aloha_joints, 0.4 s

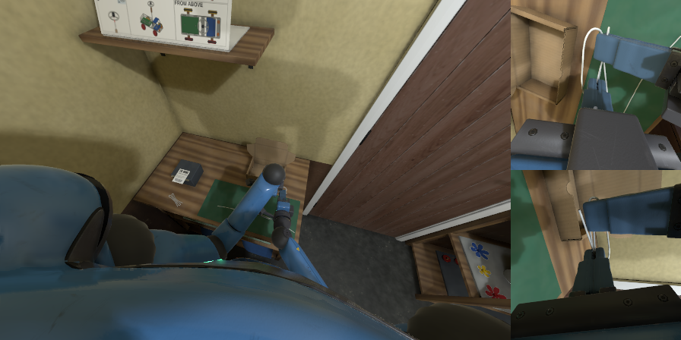R joints -45 -17 108 -62 -43 158, 469 -19 118, 95 10 -31, 31 3 95, 3. L joints -29 8 113 -9 -108 -61, 467 37 132, 25 3 -97, -96 -6 -26, 1. Torso joints 711. Base. Head 14 56. Camera 99 17 825, 54 14 -83, 24 -97 0
[-0.512, 0.134, 1.964, -0.161, -1.883, -1.061, 0.01, -0.778, -0.291, 1.882, -1.075, -0.744, 2.753, 0.04, 0.711, 0.000, 0.000, 0.000, 0.243, 0.976]

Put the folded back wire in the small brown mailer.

[-0.509, 0.130, 1.970, -0.155, -1.881, -1.059, 0.14, -0.779, -0.290, 1.882, -1.074, -0.745, 2.752, 0.00, 0.711, 0.000, 0.000, 0.000, 0.243, 0.976]
